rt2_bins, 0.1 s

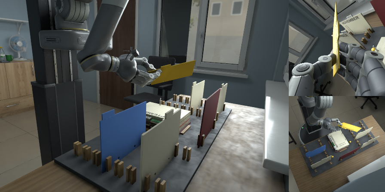R 411 137 222, 47 86 -22, 47 -45 -76, 0, tips 0 -11 175, 30 10 177, 0 9 178, -30 9 177. Base. Camera 827 -574 342, -52 81 -27, 84 55 4

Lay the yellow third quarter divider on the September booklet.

0 126 118 124 138 140 115 255 128 128 128 128 128 128 128 128 128 128 128 128 128 128 128
